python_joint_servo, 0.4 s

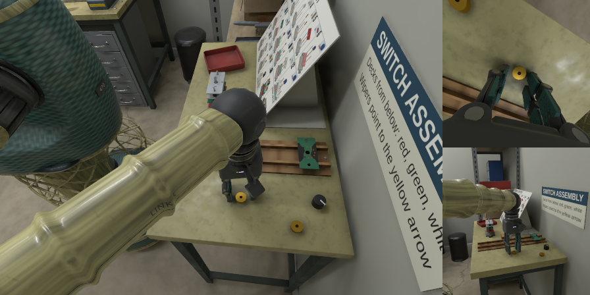R joints 122 60 59 120 -78 -81 -43, 626 -297 23, 0 -1 -100, -99 -12 0, 39. Torso joints 426. Camera 643 -550 521, -11 59 -80, 99 7 -8
arm.servo_j([2.132, 1.055, 1.024, 2.095, -1.364, -1.408, -0.747])
arm.gripper.move(0.039)
torso.move(0.426)

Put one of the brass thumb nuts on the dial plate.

arm.servo_j([2.131, 1.055, 1.023, 2.095, -1.366, -1.405, -0.746])
arm.gripper.move(0.017)
